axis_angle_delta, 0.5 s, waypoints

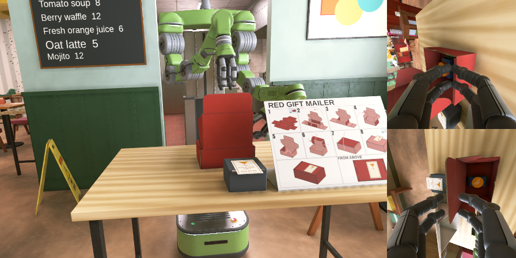R 575 0 323, 31 0 -95, -95 0 -31, 28, tips 18 -22 147, 18 22 146, -18 22 147, -18 -22 146. L 476 119 106, 0 -77 -64, 0 64 -77, 0, tips 18 6 146, 18 -7 146, -18 -5 146, -18 8 146. Base. Camera 1498 -200 368, -97 7 -22, 8 100 -4

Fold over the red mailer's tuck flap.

right position: 1.6 -0.2 -4.7; rotation: -0.03 1.00 0.00 6.2; gripper: 1.8; thumb: 0.0 0.5 0.0; index: 0.0 -0.4 0.0; middle: 0.0 -0.5 0.0; ring: 0.0 0.5 0.0
left position: 0.2 -0.2 -2.4; thumb: 0.0 -0.2 -0.1; index: 0.0 0.3 -0.2; middle: 0.0 0.4 -0.1; ring: 0.0 -0.3 -0.1
